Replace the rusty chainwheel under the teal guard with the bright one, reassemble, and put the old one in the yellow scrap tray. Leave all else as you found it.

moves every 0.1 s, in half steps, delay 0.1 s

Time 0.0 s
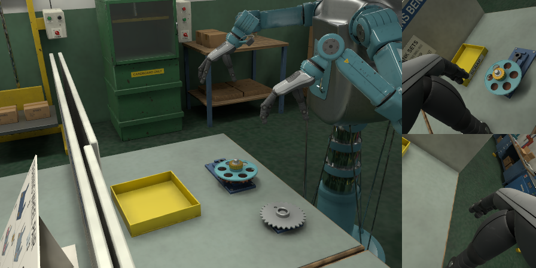C524 R514595584500600500400500497096t515488623i521606624m504606625e551554657 L558601496500600500600500503096t515512623i521394624m504394625e636594472

hold
B503503505
B511510516
B521520532
B530530546
B537537556
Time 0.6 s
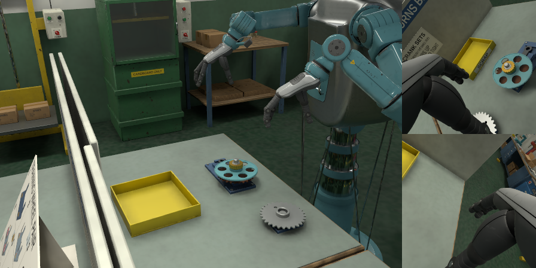C524 R509595570500600500400500491096t515488623i521606624m504606625e544554649 L559601485500600500600500510096t515512623i521394624m504394625e638594467

B540541561
B540542563
B538539560
B534534553
B527527541
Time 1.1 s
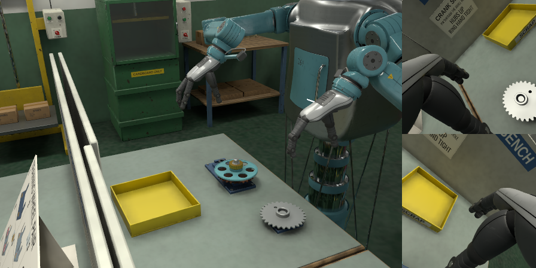C524 R498596515500600500405500468096t515488623i521606624m504606625e514554601 L566601444500600500595500532096t515512623i521394624m504394625e647594446

B517517527
B507507512
hold
hold
hold
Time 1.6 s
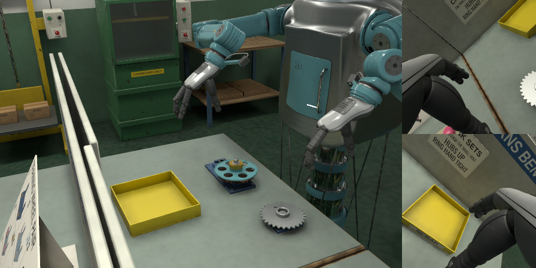C524 R497595500500600500408500462096t515488623i521606624m504606625e505554581 L570601433500600500592500539096t515512623i521394624m504394625e652594438

hold
hold
hold
hold
L496502501
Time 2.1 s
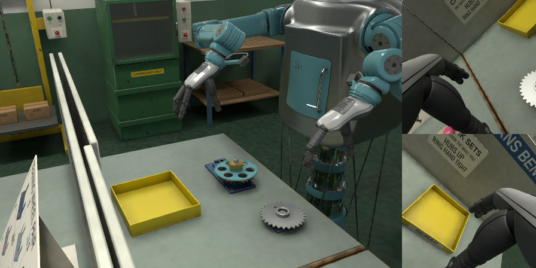C524 R497595500500600500408500462096t515488623i521606624m504606625e505554581 L570601433500600500592500539096t515512623i521394624m504394625e652594439

L486504504501504502500
L471508510501508502500
L457512515502510503500
L446518520502512503500
L442524525502516503500e468488478
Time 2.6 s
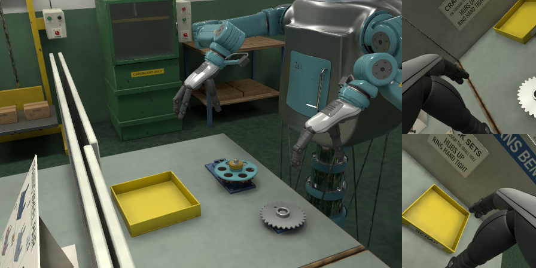C524 R497595500500600500408500462096t515488623i521606624m504606625e505554581 L563603436499600501594501533096t515512623i521394624m504394625e648594437

L438528527501516502500e467484476
L441532527501516502500e466482477
L447534526500516500500e468482478
L457536522500514500500e472482480
L465534516497510499500e477482484
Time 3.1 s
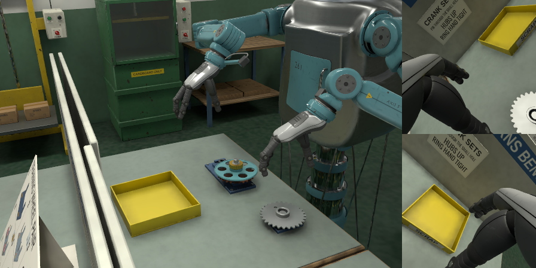C524 R497596500500600500408500462096t515488623i521606624m504606625e505554581 L548611442499600502598501519096t515512623i521394624m504394625e639590430

L475532512497508499500e483484485
L483524507497506499500e488488489
L491516504499504498500e494492494
L496506501500502500500e499496498
Le502498499
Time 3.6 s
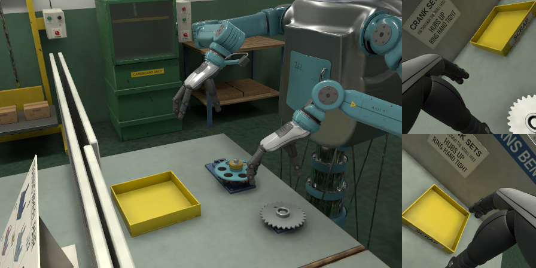C524 R497595500500600500408500462096t515488623i521606624m504606625e505554581 L543618445500600500599500513096t515512623i521394624m504394625e634586427

L500500500
hold
Rt500501500i500499500m500499500 Lt500499500i500501500m500501500
R509512503t500506501i500494501m500493500 L501512502t500494501i500506501m500507500
R523528506500498500500t500511501i500488501m500488500 L501526502t500489501i500512501m500512500
R539548512500496500500t500515501i500486501m500488500 L500534500t500485501i500514501m500512500
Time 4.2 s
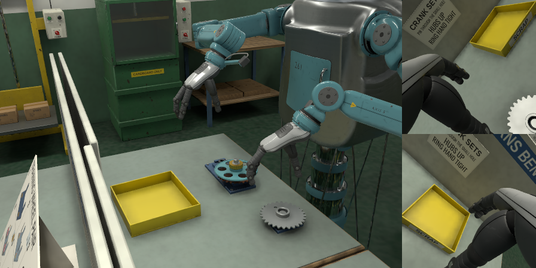C524 R498596500500600500408500462096t515490623i521603625m504605625e505555581 L543619445500600500599500513096t515510623i521397625m504395625e635586427

R554564517500494500500t500513500i500488500m500488500 L498534501t500487500i500512500m500512500
R564578520500494500500t500511500i500490500m500489500 L501524502t500488500i500511500m500512500
R568582519500494500500i500496500m500496500e509546503 Lt500494500i500510500m500512500
R568580519500494500500t500502500i500499500e511542502 Lt500493500i500505500m500505500
R564574520500494500500t500502500i500499500m500499500 Li500504500m500505500
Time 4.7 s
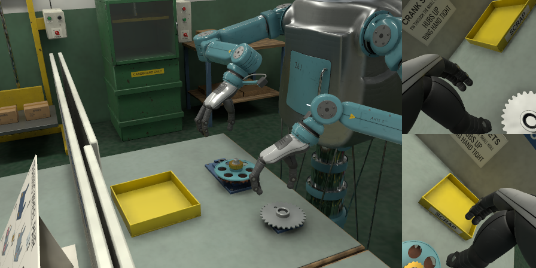C524 R510612504500600500409500458065t515507624i521586625m504588625e507566583 L543625445500600500599500513064t515493624i521414625m504413625e636588429

R552560516t500513500i500492500m500495500 Lt500493500i500503500m500501500
R538544510502496499500t500501500i500498500m500497500 Lt500501500i500501500
R521526506m500498500 Lt500497500i500503500m500502500
Lt500501500i500499500m500501500
Li500499500
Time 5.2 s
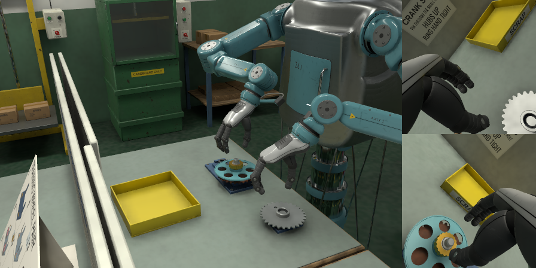C524 R524628508500600500411500454056t515513624i521583626m504585625e510574583 L543625445500600500599500513053t515487624i521420626m504419625e636588429

Li500499500
hold
R502500499e506520506
Re518550512
R500500500e530568516
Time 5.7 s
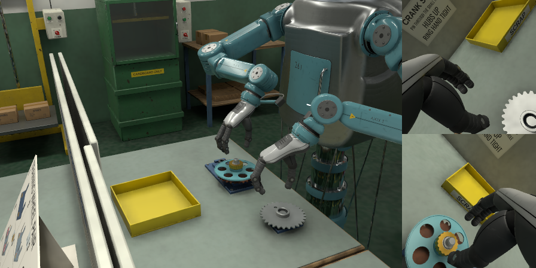C524 R525628508500600500411500454059t515510624i521584626m504585625e510576583 L543625445500600500599500513052t515487624i521420626m504419625e636588429

Re537570516
R500500500498500501500e542568513
Re544566509 L500502500
Re549562505
Re554558502
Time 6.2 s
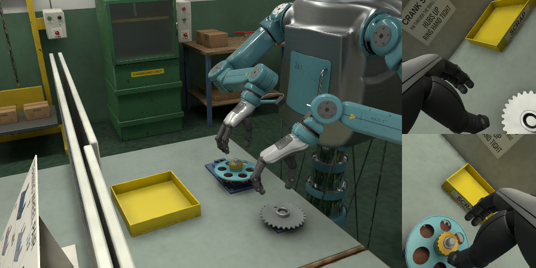C524 R525628508500600500411500454059t515510624i521584626m504585625e520594587 L543626445500600500599500513052t515487624i521420626m504419625e636588429

R500500500e550546500
Re528526498
hold
R500500500500500500500
hold
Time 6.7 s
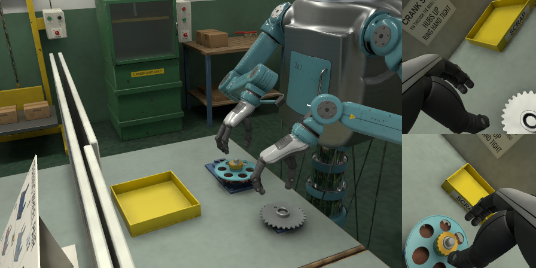C524 R524628508500600500411500454059t515510624i521584626m504585625e529603587 L543625445500600500599500513052t515487624i521420626m504419625e636588429

hold
R500512500500510500500m500499500
R500522500500522500500t500509500i500495500m500497500
R502528499500528500500t500502500i500498500m500498500
R502528499500530500500t500506500i500496500m500498500
R502528499500530500500t501516498i500489499m500493499
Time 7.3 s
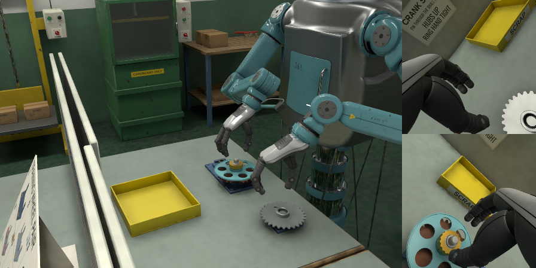C524 R524631508500600500407500463054t515513624i521582626m504583625e532605585 L543625445500600500599500513052t515487624i521420626m504419625e636588429

R500526500500528500500t500499500i500499500m500498500
R501526502500528500500
R501524502500530500500
R500526500500530500500
R499524498500526500500t500503500i500497500m500497500
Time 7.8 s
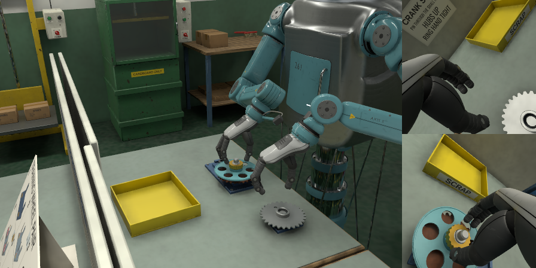C524 R525639508500600500400500492050t515515624i521579626m504580625e539608580 L543625445500600500599500513052t515487624i521420626m504419625e636588429

R500516500500516500500t500509500i500491500m500491500
R500506500t500512500i500488500m500488500
Rt500511500i500489500m500488500
Rt500503499i500497499m500500499
R502502499500500500500t501516496i499490497m500498498 L500500500
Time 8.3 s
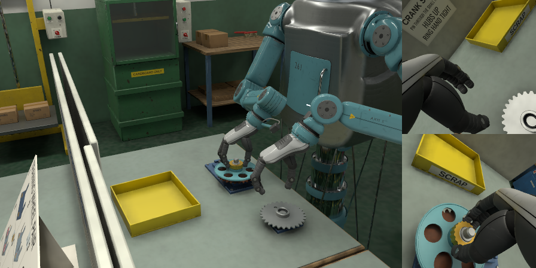C524 R524642508500600500400500505037t515520625i521573626m504572626e542609578 L543625445500600500599500513052t515487624i521420626m504419625e636588429

Rt503528491i499483494m500494496
Rt502522494i499486496m500494498
Rt502522494i499483496m500491498
R500498500500498500500
R500498500500486500500m501492498
R500500500500472500500e478494524
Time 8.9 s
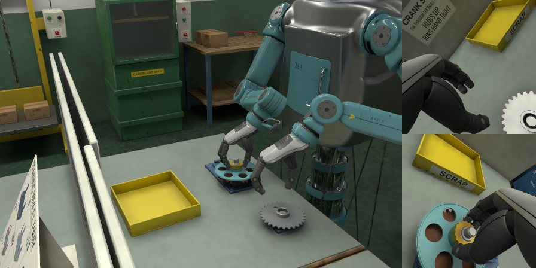C524 R525642508500600500400500505035t515522624i521573625m503572625e542609578 L543625445500600500599500513052t515487624i521420626m504419625e636588429

R500500500500452500500
R500500500500434500500t500525493i500482496m501492498
R500500500500414500500t498528491i500480494m501491497e444480571
R498500501500406500500t496531489i500478493m501491497
R498500501500436500500t494531489
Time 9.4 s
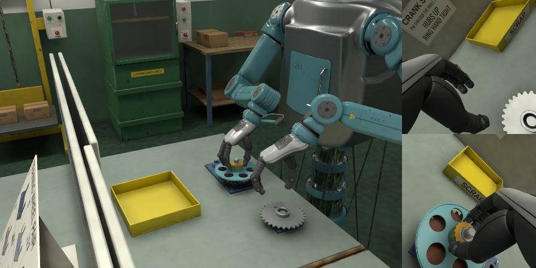C524 R525642508500600500410500457034t521522624i520571625m504571625e533607589 L543625445500600500599500513052t515487624i521420626m504419625e636588429

R498500501i500479494
R500500500499496498500
hold
R497500502500500500500
R497500502500496500500t501529491i498482495
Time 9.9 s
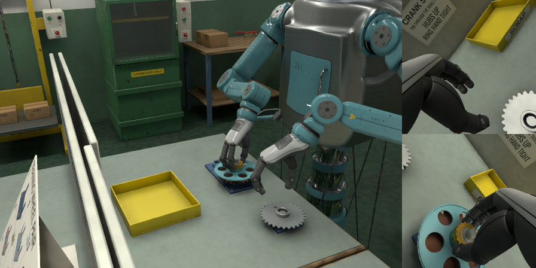C524 R525642508500600500426500433034t514522624i522570625m505572625e528604596 L543625445500600500599500513052t515487624i521420626m504419625e636588429

R497500502500478500500t500525493i498485496m500491498
R497500502500456500500t500522494i499486497m500492498
R497502502500424500500t500519495i499488497e453454538
R498502501500400500500t500518495i500489497m500493498
R497502502502394499500t500517496
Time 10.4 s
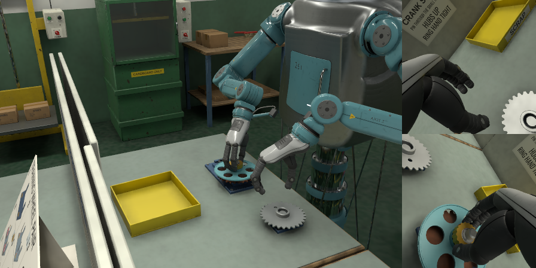C524 R525642508500600500451500413035t514522624i521571625m504572625e523599601 L543625445500600500599500513052t515487624i521420626m504419625e636588429

R496502501502398499500t500519496
R496502501500404500500
R496502501500408500500
R494502499500408500500t501520495
R495502496499400498500
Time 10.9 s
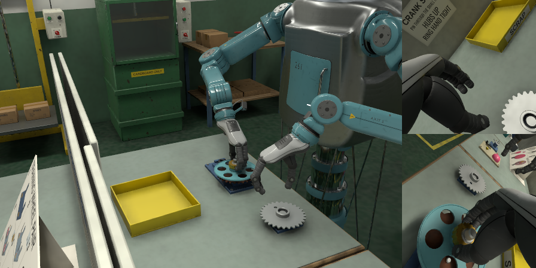C524 R525642508499600501539501408035t514521624i522570625m504572625e511583599 L543625445500600500599500513052t515487624i521420626m504419625e636588429

R498502497499392498500
R499502496500388500500e517482392
R499502496500386500500
R501502494502386499500
R502502496502386499500
